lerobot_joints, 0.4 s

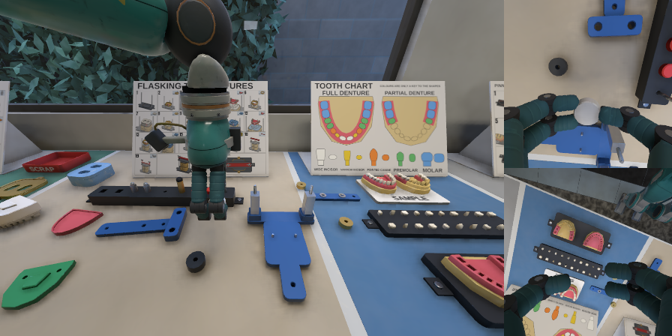R joints 91 103 -65 121 -67 95 108, 328 -363 1102, 0 0 -100, -40 92 0, 35, tips 0 -27 130, 12 25 131, -12 25 131. L joints 90 40 -86 99 -92 76 78, 422 58 881, -2 0 -100, 100 2 -2, 19, tips 0 19 129, 12 -17 131, -12 -17 131. Torso joints 486. Base. Head 0 28. Camera 199 0 1071, 88 0 -47, 0 -100 0
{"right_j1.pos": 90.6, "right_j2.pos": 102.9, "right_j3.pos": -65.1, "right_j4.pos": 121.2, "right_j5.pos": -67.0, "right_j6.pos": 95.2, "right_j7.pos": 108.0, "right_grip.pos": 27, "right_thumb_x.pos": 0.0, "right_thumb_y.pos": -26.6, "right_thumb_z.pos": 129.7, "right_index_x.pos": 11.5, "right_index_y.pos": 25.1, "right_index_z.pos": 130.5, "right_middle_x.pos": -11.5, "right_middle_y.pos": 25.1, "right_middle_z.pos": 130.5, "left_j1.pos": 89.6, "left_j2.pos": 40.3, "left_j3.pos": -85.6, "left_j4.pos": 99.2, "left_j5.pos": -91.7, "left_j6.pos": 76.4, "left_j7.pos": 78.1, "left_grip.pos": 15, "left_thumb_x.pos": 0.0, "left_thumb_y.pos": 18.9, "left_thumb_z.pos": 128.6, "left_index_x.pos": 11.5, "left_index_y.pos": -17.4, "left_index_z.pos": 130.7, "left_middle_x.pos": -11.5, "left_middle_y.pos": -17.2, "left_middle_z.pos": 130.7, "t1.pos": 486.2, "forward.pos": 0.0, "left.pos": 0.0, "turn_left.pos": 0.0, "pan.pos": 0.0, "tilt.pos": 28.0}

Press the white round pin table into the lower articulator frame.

{"right_j1.pos": 90.6, "right_j2.pos": 102.9, "right_j3.pos": -65.1, "right_j4.pos": 121.2, "right_j5.pos": -67.0, "right_j6.pos": 95.2, "right_j7.pos": 108.1, "right_grip.pos": 28, "right_thumb_x.pos": 0.0, "right_thumb_y.pos": -26.4, "right_thumb_z.pos": 129.6, "right_index_x.pos": 11.5, "right_index_y.pos": 24.8, "right_index_z.pos": 130.2, "right_middle_x.pos": -11.5, "right_middle_y.pos": 24.8, "right_middle_z.pos": 130.2, "left_j1.pos": 91.3, "left_j2.pos": 26.6, "left_j3.pos": -85.6, "left_j4.pos": 100.4, "left_j5.pos": -93.3, "left_j6.pos": 77.5, "left_j7.pos": 93.2, "left_grip.pos": 4, "left_thumb_x.pos": 0.0, "left_thumb_y.pos": 8.8, "left_thumb_z.pos": 123.5, "left_index_x.pos": 11.5, "left_index_y.pos": -5.8, "left_index_z.pos": 124.7, "left_middle_x.pos": -11.5, "left_middle_y.pos": -5.6, "left_middle_z.pos": 124.7, "t1.pos": 486.2, "forward.pos": 0.0, "left.pos": 0.0, "turn_left.pos": 0.0, "pan.pos": 0.0, "tilt.pos": 28.0}
